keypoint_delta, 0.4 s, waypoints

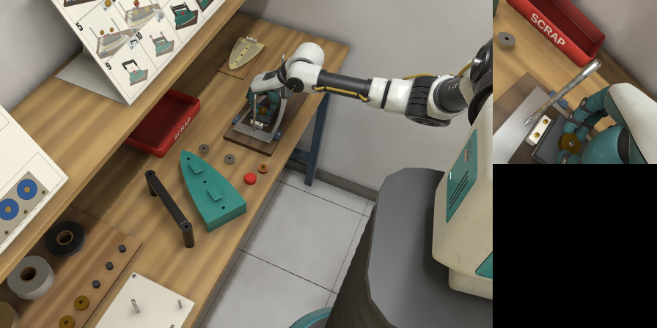R 54 970 944, 0 100 0, -94 0 35, 18, tips 16 30 124, 24 62 125, 5 63 124, -10 41 57, -22 41 52. Base. Camera 1035, 1 79 61, 100 -1 0

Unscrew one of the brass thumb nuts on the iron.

R495501503510499496497500501t500496500i500505500m500505500r500500500l501500500 B500500500
